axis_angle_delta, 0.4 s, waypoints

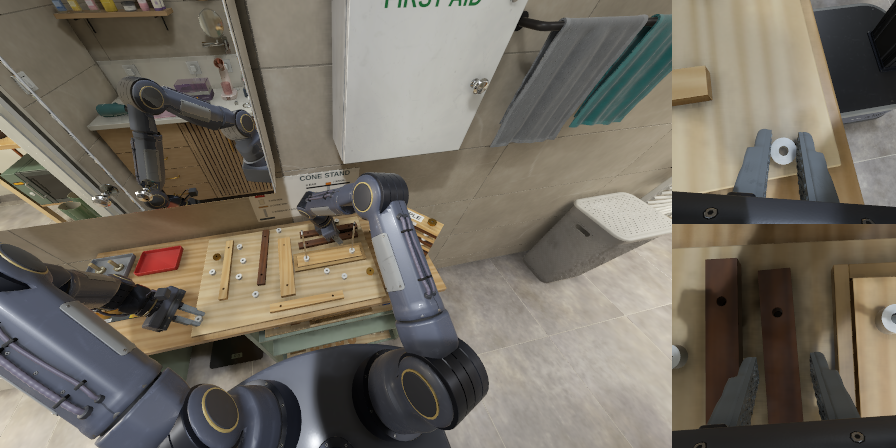R 576 -132 30, 3 -42 -91, -100 -6 0, 40. L 355 356 29, -14 -56 -82, -97 25 0, 19. Base. Camera 49 -14 742, 63 -13 -76, -20 -98 0

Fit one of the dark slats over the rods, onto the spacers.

right position: 0.0 0.0 0.0; rotation: 0.84 -0.51 0.21 0.1; gripper: 1.7
left position: 0.0 0.0 0.0; gripper: 1.1
base: 0.0 0.0 0.0
